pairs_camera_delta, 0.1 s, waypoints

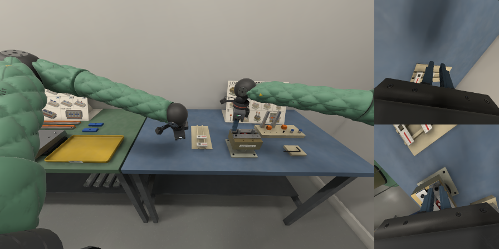R 252 15 662, 1 81 58, 32 -55 77, 15. L -40 50 652, 0 41 91, -19 -89 41, 15. Base. Camera 535, 0 -81 -58

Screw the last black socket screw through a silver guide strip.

R: position x=+4 y=-42 z=-29 rotation rx=-0.1 ry=-13.0 rz=-9.3 | L: position x=+0 y=+0 z=+0 rotation rx=+0.1 ry=+0.0 rz=+0.0 | base forward=+0 left=+1 turn_left=+0.0
